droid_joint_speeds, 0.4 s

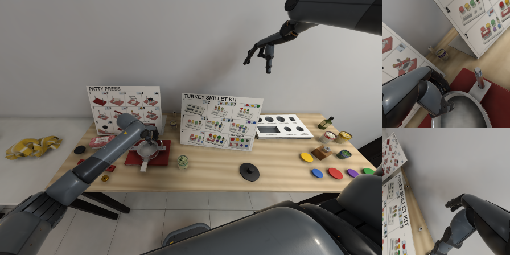R joints -46 136 40 70 141 -54 -20, 620 -467 406, 0 0 -100, 96 27 0, 96, tips 17 -13 122, 29 106 123, 6 107 125, -13 41 67. L joints 39 34 -49 90 46 -65 17, 606 77 47, -17 6 -98, -81 56 17, 23, tips 16 -27 123, 25 -67 124, 6 -66 124, -13 -41 64. Torso joints 793. Base. Camera 126 -21 646, 65 -18 -74, -27 -96 0

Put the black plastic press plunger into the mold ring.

[0.16, -0.20, -0.03, 0.23, -0.08, -0.05, -0.10, 0.00, 0.000, 0.007, 0.002, 0.000, -0.007, 0.002, 0.000, -0.007, 0.000, 0.000, 0.000, 0.000, 0.02, 0.05, 0.04, 0.11, 0.03, -0.09, 0.03, 0.75, 0.000, 0.000, 0.000, 0.000, 0.000, 0.000, 0.000, 0.000, 0.000, 0.000, 0.001, 0.002, 0.000, 0.000, 0.000, 0.000]
